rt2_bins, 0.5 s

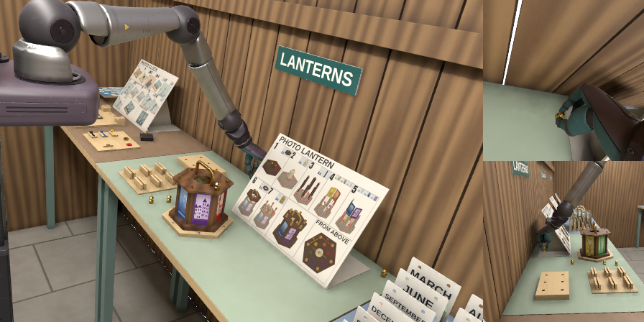R 727 114 79, 5 -2 -100, 93 -36 6, 1, tips 15 35 124, 16 58 126, 6 44 67, -9 40 59, -20 38 56. Base. Camera -32 -948 646, 51 78 -37, 86 -48 16

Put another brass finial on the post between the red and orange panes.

0 81 160 199 128 127 134 255 128 128 128 128 128 128 128 128 128 128 128 128 128 128 128 128 128 128
